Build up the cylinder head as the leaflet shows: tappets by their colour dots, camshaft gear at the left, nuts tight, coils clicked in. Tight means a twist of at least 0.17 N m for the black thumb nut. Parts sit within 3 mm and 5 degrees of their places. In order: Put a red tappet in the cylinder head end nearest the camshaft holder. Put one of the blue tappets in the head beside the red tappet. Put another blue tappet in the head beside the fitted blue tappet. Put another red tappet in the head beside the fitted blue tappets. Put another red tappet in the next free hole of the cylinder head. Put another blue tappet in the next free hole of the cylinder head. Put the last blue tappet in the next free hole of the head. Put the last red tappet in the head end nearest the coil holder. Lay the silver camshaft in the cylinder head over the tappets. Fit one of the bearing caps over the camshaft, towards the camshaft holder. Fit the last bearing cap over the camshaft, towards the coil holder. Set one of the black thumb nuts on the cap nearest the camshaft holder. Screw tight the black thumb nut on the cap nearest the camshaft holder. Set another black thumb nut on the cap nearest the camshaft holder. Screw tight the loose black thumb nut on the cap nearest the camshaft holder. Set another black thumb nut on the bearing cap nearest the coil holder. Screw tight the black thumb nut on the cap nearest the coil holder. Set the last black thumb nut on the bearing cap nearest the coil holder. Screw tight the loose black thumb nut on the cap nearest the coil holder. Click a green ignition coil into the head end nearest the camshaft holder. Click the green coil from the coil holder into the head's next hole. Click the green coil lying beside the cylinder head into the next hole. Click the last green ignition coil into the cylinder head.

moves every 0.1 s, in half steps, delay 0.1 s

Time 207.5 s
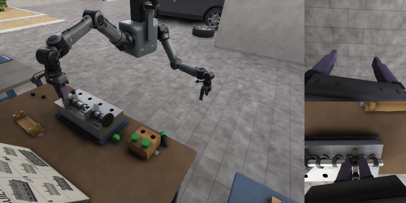C538 R384628421500600500412500548021e416550503 L619718547500600500568500574094e559668616

R500500500500576500500
R500500500500576500500
R500500500500574500500
R500500500500548500500
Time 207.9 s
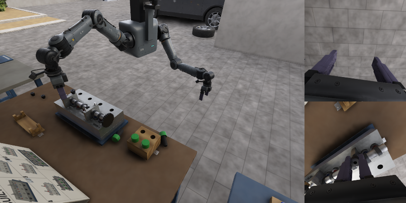C538 R384628422500600500453500588021e415550503 L619718547500600500568500574094e559668616

hold
hold
R500500500500504500511
hold
hold
